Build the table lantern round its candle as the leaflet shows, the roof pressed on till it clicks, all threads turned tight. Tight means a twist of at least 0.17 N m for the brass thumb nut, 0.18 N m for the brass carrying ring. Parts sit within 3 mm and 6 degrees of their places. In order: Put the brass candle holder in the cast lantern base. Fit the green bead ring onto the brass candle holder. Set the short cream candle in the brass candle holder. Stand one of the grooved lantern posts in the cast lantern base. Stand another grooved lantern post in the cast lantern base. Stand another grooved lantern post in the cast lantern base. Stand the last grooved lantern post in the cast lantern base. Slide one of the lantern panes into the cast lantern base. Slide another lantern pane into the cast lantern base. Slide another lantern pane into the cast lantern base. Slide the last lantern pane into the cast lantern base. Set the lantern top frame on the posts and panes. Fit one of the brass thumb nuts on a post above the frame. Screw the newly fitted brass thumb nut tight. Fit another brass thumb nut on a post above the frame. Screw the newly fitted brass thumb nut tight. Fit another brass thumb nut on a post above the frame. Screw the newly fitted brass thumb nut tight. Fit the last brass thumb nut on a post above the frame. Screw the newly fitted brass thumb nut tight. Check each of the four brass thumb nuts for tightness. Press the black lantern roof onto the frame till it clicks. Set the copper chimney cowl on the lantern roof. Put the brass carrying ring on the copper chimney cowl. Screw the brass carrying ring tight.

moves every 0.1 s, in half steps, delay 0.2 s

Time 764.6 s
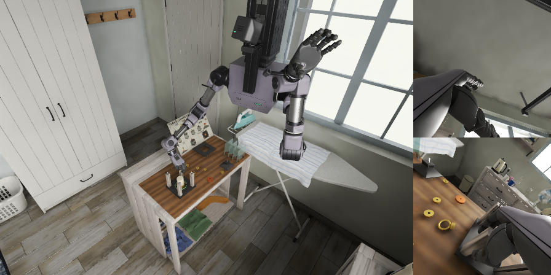C537 R451802549500600498577498436034t515522624i523572626m505572626r489540564l473538558e485711603 L570549407490475404465592480096t515512623i526395624m505394625r484394622l460398603e593662441

R500498500l500500501
R500488500
R500472500
R500446502
R500424500
R500410500
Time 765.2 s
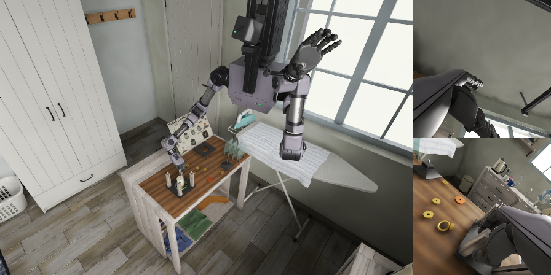C537 R451800549500600498577499436034t515522624i523571625m505572626r489540566l473538559e485711605 L570549407490475404465592480096t515512623i526395624m505394625r484394622l460398603e593662441

R500412498
R502430500
R502456500
R502480500
hold
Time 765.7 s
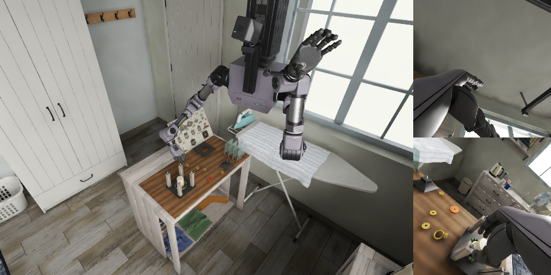C537 R451779549499600498577499436034t515522624i523571625m505572626r489540566l473538559e480701620 L570549407490475404465591480096t515512623i526395624m505394625r484394622l460398603e593662441

hold
hold
hold
B499502497
B496507486
B491515471
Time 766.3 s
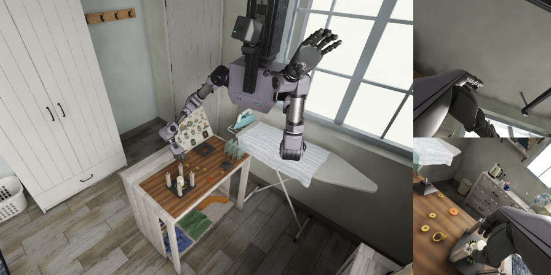C537 R451776549500600498577498436034t515522624i523571625m505572626r489540566l473538559e479700622 L570549407490475404465591480096t515512623i526395624m505394625r484394622l460398603e593662441

B486524456
B482531445
B480536435
B478540428
B478541426
